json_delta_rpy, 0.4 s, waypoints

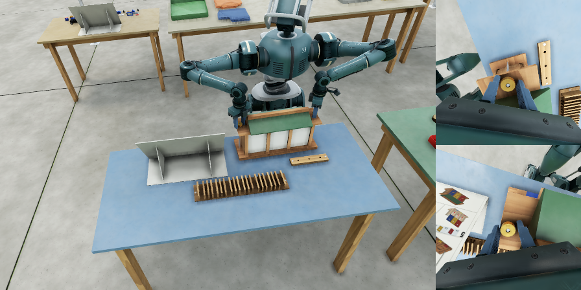R 320 -304 194, 0 0 -100, -48 88 0, 36. L 309 101 197, 1 0 -100, 89 -46 1, 36. Base. Camera 1494 -513 1203, -72 5 -69, 13 99 -5

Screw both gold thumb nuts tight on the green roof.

{"right": {"position": {"x": 0.6, "y": -0.3, "z": 0.0}, "rotation": {"roll": 0.0, "pitch": 0.0, "yaw": -0.2}, "grip": 0.02}, "left": {"position": {"x": 0.8, "y": -0.1, "z": 0.5}, "rotation": {"roll": 0.1, "pitch": 0.0, "yaw": -0.3}, "grip": 0.01}, "base": {"forward": -0.7, "left": 0.1, "turn_left": 0.0}}
